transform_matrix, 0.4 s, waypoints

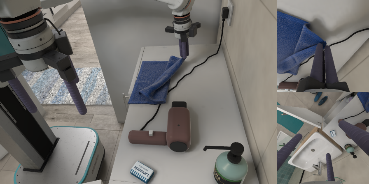R 567 -348 284, 0 0 -100, 0 100 0, 116. L 830 165 65, 7 0 -100, 84 54 6, 9. Camera 818 -636 563, -21 73 -65, 98 16 -13
right matrix: -1.000 0.002 -0.001 0.567 0.002 1.000 0.000 -0.348 0.001 0.000 -1.000 0.284; gripper: 0.116
left matrix: -0.536 0.841 0.072 0.830 0.843 0.537 0.001 0.165 -0.037 0.061 -0.997 0.065; gripper: 0.009

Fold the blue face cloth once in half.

right matrix: -1.000 0.002 0.000 0.564 0.002 1.000 -0.001 -0.347 0.000 -0.001 -1.000 0.286
left matrix: -0.375 0.888 0.266 0.876 0.919 0.393 -0.018 0.182 -0.121 0.238 -0.964 0.029; gripper: 0.032
